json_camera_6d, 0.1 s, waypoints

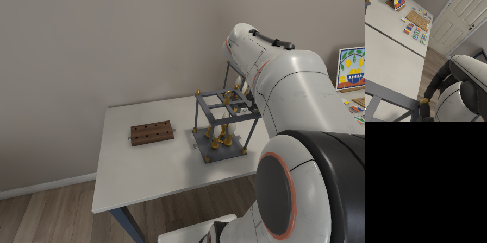R 303 -45 634, 5 73 68, 100 -8 2, 3, tips 24 48 154, 26 81 156, 9 64 89, -14 61 80, -31 59 72. Base. Head -14 43. Camera 1497, 0 -73 -68
{"arm": {"position": [0.303, -0.045, 0.634], "rotation": [-0.071, -0.680, 0.730, 0.996, -0.084, 0.018], "gripper": 0.003, "thumb": [0.024, 0.048, 0.154], "index": [0.026, 0.081, 0.156], "middle": [0.009, 0.064, 0.089], "ring": [-0.014, 0.061, 0.080], "little": [-0.031, 0.059, 0.072]}, "base": [0.000, 0.000, 0.000], "head": [-0.250, 0.750]}

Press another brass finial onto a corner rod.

{"arm": {"position": [0.303, -0.035, 0.643], "rotation": [-0.072, -0.688, 0.722, 0.996, -0.083, 0.021], "gripper": 0.000, "thumb": [0.026, 0.057, 0.150], "index": [0.027, 0.074, 0.152], "middle": [0.009, 0.064, 0.089], "ring": [-0.014, 0.062, 0.079], "little": [-0.030, 0.059, 0.072]}, "base": [0.000, 0.000, 0.000], "head": [-0.247, 0.750]}
